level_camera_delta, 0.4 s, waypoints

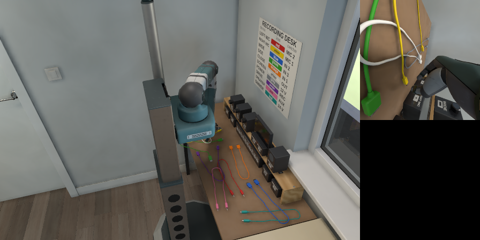R 155 1170 1442, 69 61 38, -48 0 88, 11, tips 15 29 124, 15 65 126, 6 43 74. Base. Camera 1219, -5 60 80, 100 9 0

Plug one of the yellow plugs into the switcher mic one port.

R502508503500500500497t500502500i501496499m500500500 B501500501
